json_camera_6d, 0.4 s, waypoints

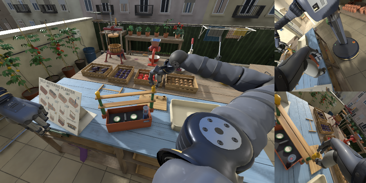R 103 -40 626, 0 75 66, -56 -54 63, 23, tips 15 28 124, 24 66 126, 6 65 126, -10 40 66, -21 39 60. L -376 146 395, 0 76 65, -98 -12 15, 31, tips 16 -24 125, 24 -70 126, 6 -70 125, -10 -40 66, -21 -39 59. Base. Head -46 40. Camera 682, 0 -76 -65
{"right": {"position": [0.103, -0.040, 0.626], "rotation": [-0.830, 0.367, -0.420, -0.557, -0.544, 0.628], "gripper": 0.023, "thumb": [0.015, 0.028, 0.124], "index": [0.024, 0.066, 0.126], "middle": [0.006, 0.065, 0.126], "ring": [-0.010, 0.040, 0.066], "little": [-0.021, 0.039, 0.060]}, "left": {"position": [-0.376, 0.146, 0.395], "rotation": [-0.192, 0.639, -0.745, -0.981, -0.123, 0.147], "gripper": 0.031, "thumb": [0.016, -0.024, 0.125], "index": [0.024, -0.070, 0.126], "middle": [0.006, -0.070, 0.125], "ring": [-0.010, -0.040, 0.066], "little": [-0.021, -0.039, 0.059]}, "base": [0.000, 0.000, 0.000], "head": [-0.803, 0.706]}

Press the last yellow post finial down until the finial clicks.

{"right": {"position": [0.103, -0.041, 0.625], "rotation": [-0.831, 0.366, -0.419, -0.557, -0.543, 0.629], "gripper": 0.006, "thumb": [0.015, 0.039, 0.122], "index": [0.023, 0.056, 0.124], "middle": [0.006, 0.056, 0.124], "ring": [-0.010, 0.040, 0.066], "little": [-0.021, 0.039, 0.059]}, "left": {"position": [-0.376, 0.146, 0.395], "rotation": [-0.196, 0.639, -0.743, -0.981, -0.128, 0.149], "gripper": 0.031, "thumb": [0.016, -0.024, 0.125], "index": [0.024, -0.070, 0.126], "middle": [0.006, -0.069, 0.124], "ring": [-0.010, -0.040, 0.065], "little": [-0.021, -0.039, 0.059]}, "base": [0.000, 0.000, -0.001], "head": [-0.794, 0.707]}
